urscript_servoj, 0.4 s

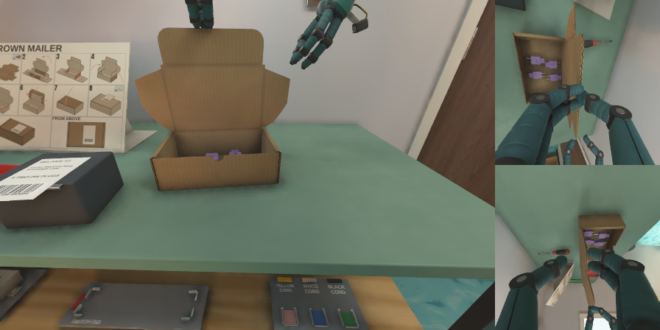R joints 99 46 -49 40 104 -93 -163, 666 -182 226, 2 55 -84, -100 0 -3, 30, tips 0 -24 145, 12 23 146, -12 23 147. L joints 116 35 -66 71 77 -93 -120, 627 18 284, 38 1 -93, 93 -1 38, 0, tips 0 7 144, 12 1 143, -12 2 143. Torso joints 435. Base. Head -7 28. Camera 193 -11 220, 88 -10 -47, -12 -99 0
servoj([1.7320, 0.8021, -0.8554, 0.6901, 1.8154, -1.6147, -2.8528]) # right
rq_move(195) # right
set_thumb([0.000, -0.024, 0.145]) # right
set_index([0.012, 0.023, 0.146]) # right
set_middle([-0.012, 0.023, 0.147]) # right
servoj([2.0192, 0.6118, -1.1472, 1.2449, 1.3399, -1.6171, -2.0956]) # left
rq_move(255) # left
set_thumb([0.000, 0.007, 0.144]) # left
set_index([0.012, 0.001, 0.143]) # left
set_middle([-0.012, 0.002, 0.143]) # left
set_torso([0.435])
set_base([0.000, 0.000, 0.0000])
set_head([-0.1182, 0.4879])

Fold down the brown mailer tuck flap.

servoj([1.7395, 0.7980, -0.8563, 0.6763, 1.8141, -1.6182, -2.8591]) # right
set_thumb([0.000, -0.025, 0.145]) # right
set_index([0.012, 0.022, 0.146]) # right
set_middle([-0.012, 0.023, 0.146]) # right
servoj([1.9696, 0.6360, -1.1549, 1.3547, 1.3280, -1.6135, -2.0236]) # left
set_thumb([0.000, -0.020, 0.127]) # left
set_index([0.012, 0.016, 0.135]) # left
set_middle([-0.012, 0.019, 0.134]) # left
set_torso([0.434])
set_base([0.000, 0.000, -0.0002])
